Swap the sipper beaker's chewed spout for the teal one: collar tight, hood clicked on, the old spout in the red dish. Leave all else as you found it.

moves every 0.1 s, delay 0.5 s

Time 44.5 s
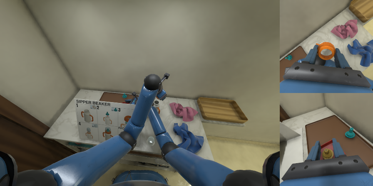C546 R466664380417544535539500592040e540646284 L533619360533584544559518421055e484631294

R496501523500505500500
R499500510500503500500
hold
hold
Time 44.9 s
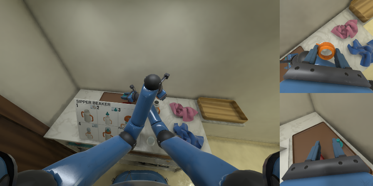C546 R462662401423545546552501586040e534635299 L533619360533584544559518421055e484631294

hold
R500504501
R500508502
R500512502
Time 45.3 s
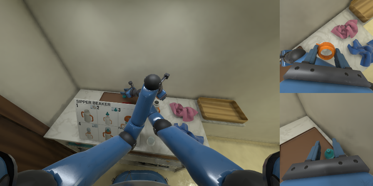C546 R460663412427544553559501581040e530626307 L533619360533584544559518421055e484631294

R500516500
R500514499
R500508500
R500504500
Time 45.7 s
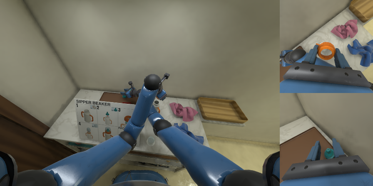C546 R460664412427544553559501581040e530626307 L533619360533584544559518421055e484631294

hold
hold
hold
R500500500500500500460
